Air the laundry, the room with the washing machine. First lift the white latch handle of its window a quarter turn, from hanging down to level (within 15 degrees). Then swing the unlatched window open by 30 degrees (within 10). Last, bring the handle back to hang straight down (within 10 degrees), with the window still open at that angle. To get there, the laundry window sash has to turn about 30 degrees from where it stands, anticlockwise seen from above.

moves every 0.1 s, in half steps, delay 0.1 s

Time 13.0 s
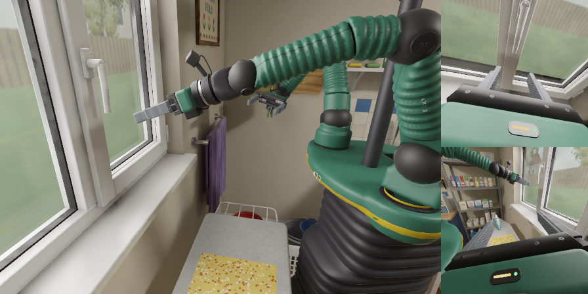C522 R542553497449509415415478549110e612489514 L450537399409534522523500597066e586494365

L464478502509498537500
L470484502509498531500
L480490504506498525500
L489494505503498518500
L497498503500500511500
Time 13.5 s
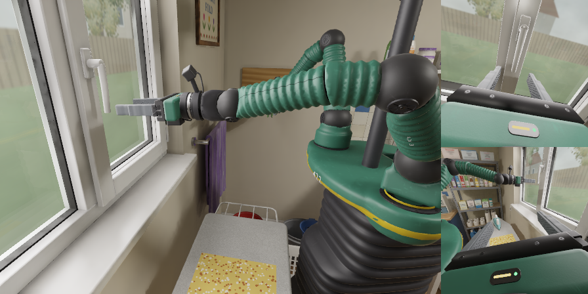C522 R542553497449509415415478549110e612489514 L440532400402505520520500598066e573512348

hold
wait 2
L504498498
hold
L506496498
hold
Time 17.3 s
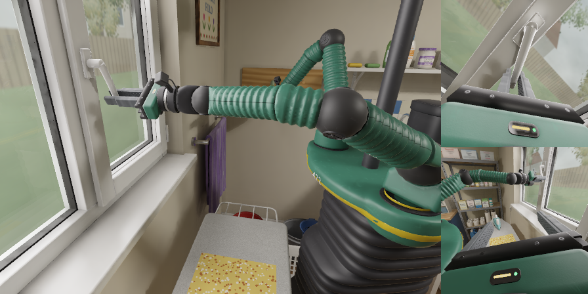C522 R542553495449510415415478548110e612489515 L424528415402501519515446583018e558525361

L515450546545504494500
L514448542543502495500
L513446536543502495500
L511444532544502496500
L512444528544502496500
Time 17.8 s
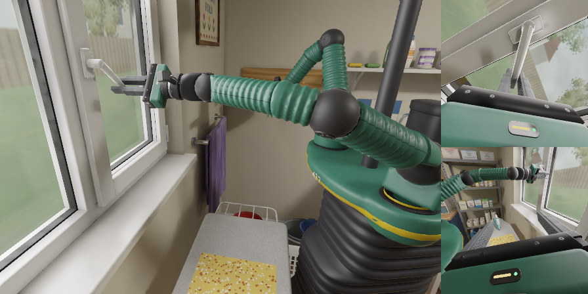C522 R542553496449509415415478549110e612489514 L426522423402502519510419558017e556526363

L509442522542502497500
L510440518542500497500
L508430514542500497500
L508430509542500497500
L506436504534500499500
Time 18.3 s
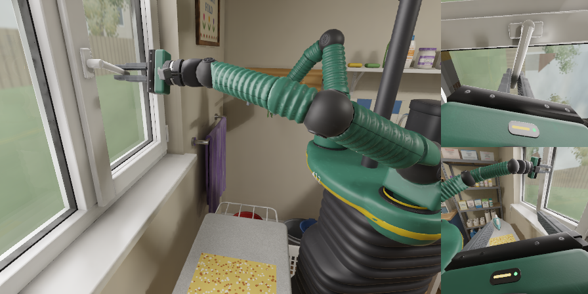C522 R542553496449509415415478549110e612489514 L426513427402502520502403523017e555527367

L507444501527500502500
L506454499515500505500
hold
hold
hold
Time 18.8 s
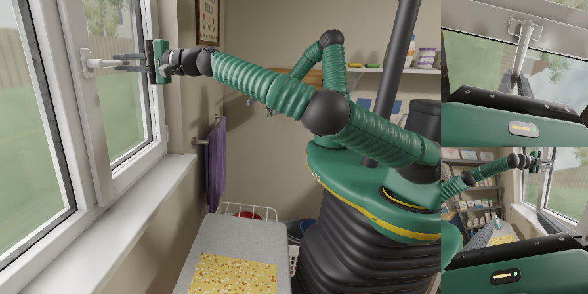C522 R542553497449509415415478549110e612489514 L426508427402502520498400502016e555527368

L518474497498496505500
L534480494498490505500
L556486494498484505500e503506481
L573492493497480503500e497520482
L581492496497478503500e492526492
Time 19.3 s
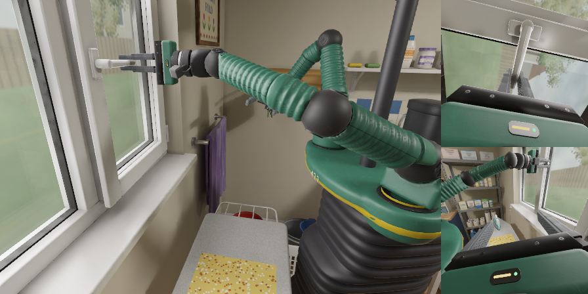C522 R541553497449509415415479549110e612489514 L433508427401501511500400502017e555527365

L578492499496478502500e489526505
L575492503496476502500e490518517
L574492506498476501500e496498526
L576492509498476501500e498486536
L577492513497476499500e499480544
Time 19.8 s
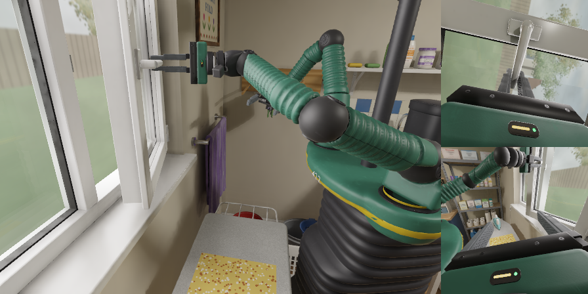C522 R542553497449509415415479549110e612489514 L453508428401500489500400502017e554530366

L573492514497476499500e501480549
L565492516498478501500e501484549
L551492513498484501500e502488540
L538494508496490500500e502492530
L522508501486496497500e501498508
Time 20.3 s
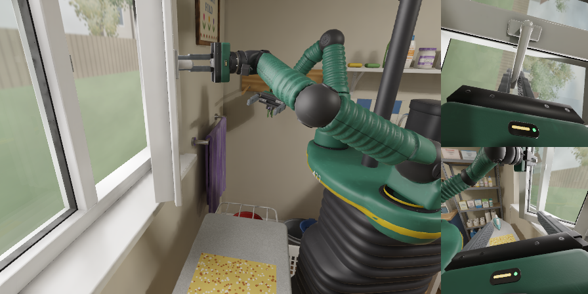C522 R542553497449509415415478549110e612489514 L469508432405500470499400502016e554526378

L511526495475500493500e499500494
L505546487464500487500e500502485
L505558481458500483500e500504480
L504556472458498483500e503500477
L502552469462498481500e505496481
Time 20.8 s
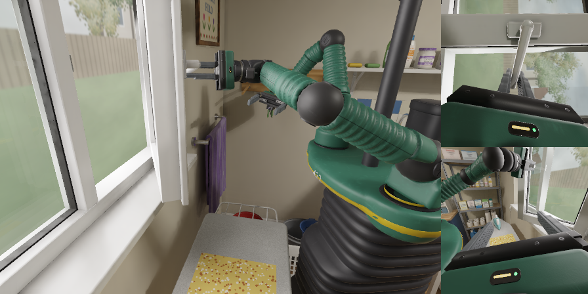C522 R543553498449509415415478549110e612489514 L472514432405497469494404527017e554525377

L504548464464498481500e505496481
L505546461464496481500e506494482
L505542456464496483500e507492482
L508540453463496483500e509490481
L510538448463496483500e512488482
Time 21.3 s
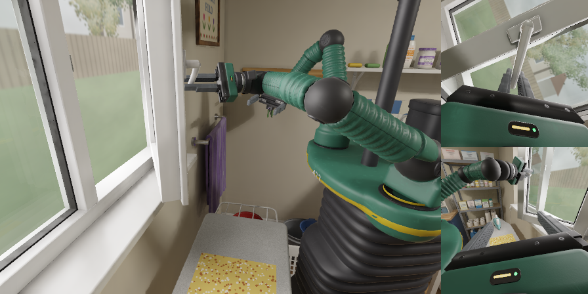C522 R542553498449509415415479549110e612489514 L473522428404498470483421558016e556523371

L511534445463496483500e513486484
L513530443463494485500e513484484
L514526442463494485500e513484486
L515522437461494486500e516482487
L516518435461494486500e518480486
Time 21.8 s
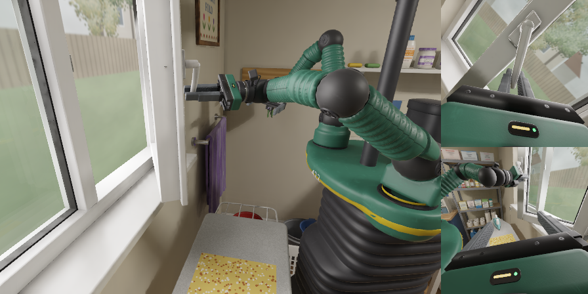C522 R542554498449509415415479549110e612489513 L475528422404499471476448582016e561518364

L518514434461494486500e519478488
L519508433461492486500e522476491
L521504432462492488500e525476492
L521500432462494488500e527474491
L522496434466494491500e524476494
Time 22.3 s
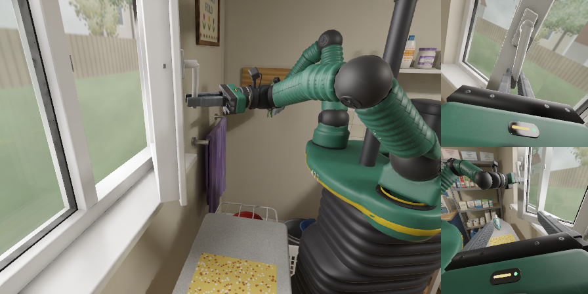C522 R542554498449509415415479549110e612489513 L477531414404500471472483594016e567512359

L520492439473494492500e517482499
L518490451486494497500e508490503
L515490459496494500500e499496509
Le496500510
hold
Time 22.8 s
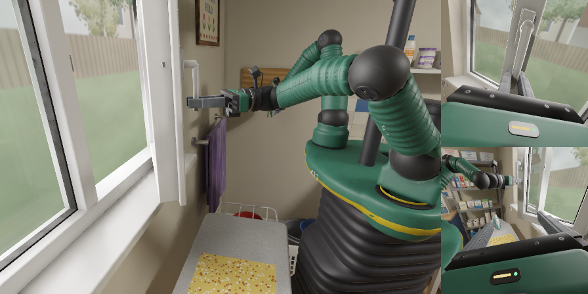C522 R541554498449509415415479549110e612488513 L478532410404501471471500596016e572508356

hold
L510498476501494502516
L505498487501494502538
L507498497
L512498508500498500540
L526500521500500500528
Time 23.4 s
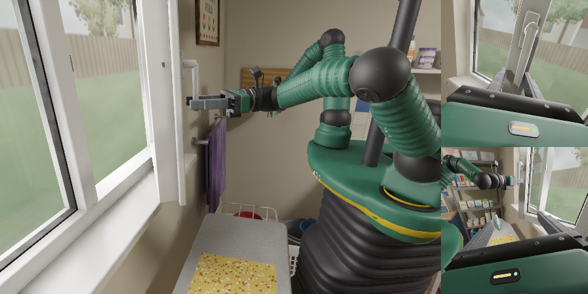C522 R543553496449509415415478548110e612488513 L479531407405500469469499595049e571508358

L547500530498500501535
L571498533e513480521
L586496529500500500519e531460532
L580496520e542452537
L566494511e538460534
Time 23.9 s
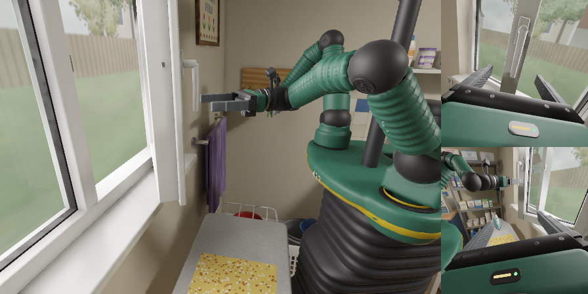C522 R542553497449509415415479549110e612489515 L492532415405500470470500595110e573503364

L536496502e522478521
L512498497
L500500496
hold
hold
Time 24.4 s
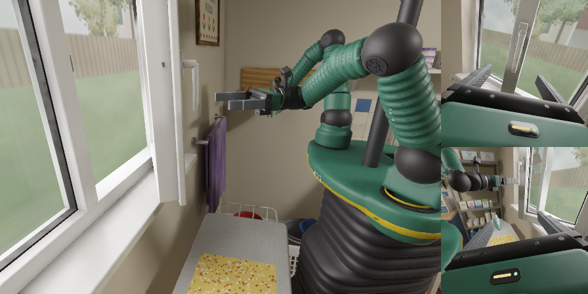C522 R542553497449509415415478549110e612489514 L501532416405500469469500595110e579498368

hold
hold
hold
hold
hold
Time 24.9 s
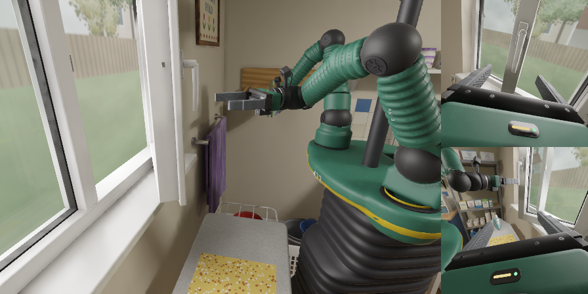C522 R542553497449509415415478549110e612489514 L501532416405500469469500595110e579498368

hold
hold
hold
hold
hold
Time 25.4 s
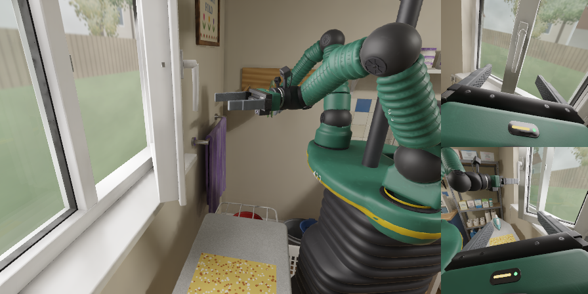C522 R542553497449509415415478549110e612489514 L501532416405500469469500595110e579498368

hold
hold
hold
hold
hold
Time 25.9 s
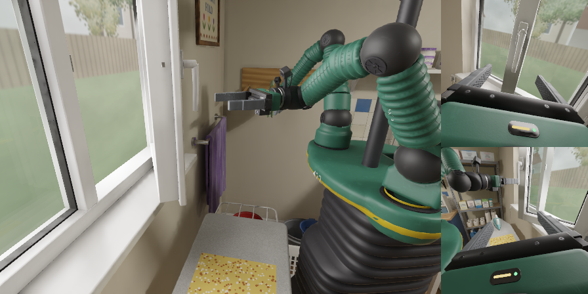C522 R542553497449509415415478549110e612489514 L501532416405500469469500595110e579498368

done
